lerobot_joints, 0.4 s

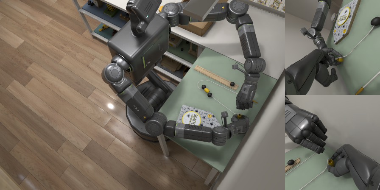R joints 60 7 -43 54 85 -57 -2, 597 78 25, -36 64 -68, 84 54 7, 8, tips 15 29 124, 15 62 125, 6 43 67, -10 41 60, -21 40 54. L joints 95 41 -97 86 109 -41 -67, 593 121 80, 44 -2 -90, 5 100 0, 6, tips 18 -32 107, 18 -62 108, 6 -43 74, -10 -40 66, -21 -39 59. Torso joints 232. Base. Camera 674 -471 1283, -40 23 -89, 73 66 -16
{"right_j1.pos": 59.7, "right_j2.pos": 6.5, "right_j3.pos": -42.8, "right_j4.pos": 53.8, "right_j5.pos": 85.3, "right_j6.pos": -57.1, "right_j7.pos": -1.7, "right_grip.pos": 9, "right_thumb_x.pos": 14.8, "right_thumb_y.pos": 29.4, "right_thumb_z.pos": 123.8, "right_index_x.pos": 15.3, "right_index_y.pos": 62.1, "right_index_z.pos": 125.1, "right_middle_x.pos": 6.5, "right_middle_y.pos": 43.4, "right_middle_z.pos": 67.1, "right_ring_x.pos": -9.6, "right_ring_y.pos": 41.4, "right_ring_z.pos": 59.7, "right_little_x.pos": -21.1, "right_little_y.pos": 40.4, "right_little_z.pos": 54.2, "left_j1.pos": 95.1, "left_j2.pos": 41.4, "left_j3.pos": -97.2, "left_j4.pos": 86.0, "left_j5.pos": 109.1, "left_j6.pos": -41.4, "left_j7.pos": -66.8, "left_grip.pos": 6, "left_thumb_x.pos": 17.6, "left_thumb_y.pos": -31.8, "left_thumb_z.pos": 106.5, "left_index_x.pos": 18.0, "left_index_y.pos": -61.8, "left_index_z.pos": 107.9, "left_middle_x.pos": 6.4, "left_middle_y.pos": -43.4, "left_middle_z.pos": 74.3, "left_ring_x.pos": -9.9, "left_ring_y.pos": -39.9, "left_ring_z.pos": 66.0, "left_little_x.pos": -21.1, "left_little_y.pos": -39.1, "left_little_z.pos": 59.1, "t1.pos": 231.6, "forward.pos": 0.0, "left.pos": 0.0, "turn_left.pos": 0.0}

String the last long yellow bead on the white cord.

{"right_j1.pos": 59.4, "right_j2.pos": 8.3, "right_j3.pos": -44.4, "right_j4.pos": 60.6, "right_j5.pos": 85.0, "right_j6.pos": -57.2, "right_j7.pos": -18.5, "right_grip.pos": 0, "right_thumb_x.pos": 15.2, "right_thumb_y.pos": 32.9, "right_thumb_z.pos": 122.9, "right_index_x.pos": 15.7, "right_index_y.pos": 58.6, "right_index_z.pos": 124.1, "right_middle_x.pos": 6.4, "right_middle_y.pos": 43.5, "right_middle_z.pos": 67.4, "right_ring_x.pos": -9.6, "right_ring_y.pos": 41.4, "right_ring_z.pos": 59.2, "right_little_x.pos": -20.8, "right_little_y.pos": 40.4, "right_little_z.pos": 53.9, "left_j1.pos": 97.3, "left_j2.pos": 36.6, "left_j3.pos": -94.5, "left_j4.pos": 65.4, "left_j5.pos": 125.7, "left_j6.pos": -69.7, "left_j7.pos": -72.8, "left_grip.pos": 6, "left_thumb_x.pos": 17.6, "left_thumb_y.pos": -31.4, "left_thumb_z.pos": 106.4, "left_index_x.pos": 17.9, "left_index_y.pos": -62.1, "left_index_z.pos": 107.6, "left_middle_x.pos": 6.4, "left_middle_y.pos": -43.4, "left_middle_z.pos": 74.4, "left_ring_x.pos": -10.0, "left_ring_y.pos": -39.9, "left_ring_z.pos": 65.2, "left_little_x.pos": -20.8, "left_little_y.pos": -39.1, "left_little_z.pos": 59.3, "t1.pos": 230.9, "forward.pos": 0.0, "left.pos": -0.1, "turn_left.pos": 0.0}
